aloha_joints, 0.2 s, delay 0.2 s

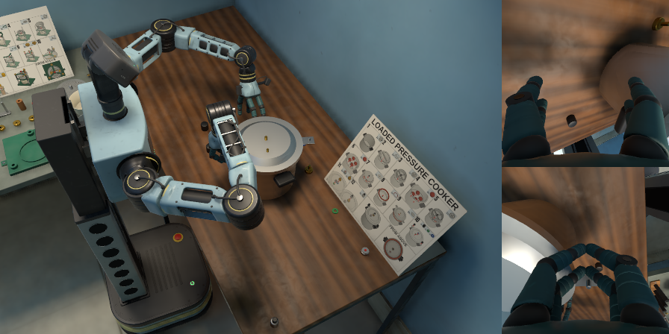R joints 99 43 -85 130 100 -86 -76, 339 -71 182, 4 13 -99, -96 28 -1, 0, tips 19 -5 131, 19 7 131, -19 7 130, -19 -6 130. L joints 90 47 -95 88 -68 71 -45, 515 139 104, -5 -43 -90, 15 -89 42, 112, tips 18 66 131, 19 -66 131, -19 -66 131, -19 68 130. Torso joints 647. Base. Camera 97 -966 1282, 22 58 -78, 94 -35 0
[1.563, 0.812, -1.656, 1.543, -1.189, 1.231, -0.786, 1.00, 0.018, 0.066, 0.131, 0.019, -0.066, 0.131, -0.019, -0.066, 0.131, -0.019, 0.068, 0.130, 1.730, 0.752, -1.482, 2.276, 1.744, -1.508, -1.321, 0.00, 0.019, -0.005, 0.131, 0.019, 0.007, 0.131, -0.019, 0.007, 0.130, -0.019, -0.006, 0.130, 0.647, 0.000, 0.000, 0.000]

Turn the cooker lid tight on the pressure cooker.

[1.565, 0.821, -1.656, 1.564, -1.192, 1.230, -0.785, 1.00, 0.018, 0.065, 0.131, 0.019, -0.066, 0.131, -0.019, -0.066, 0.131, -0.019, 0.064, 0.131, 1.787, 0.420, -1.543, 2.065, 1.677, -1.488, -0.664, 0.00, 0.019, -0.003, 0.130, 0.019, 0.002, 0.129, -0.019, 0.002, 0.129, -0.019, -0.003, 0.128, 0.647, 0.000, 0.000, 0.000]
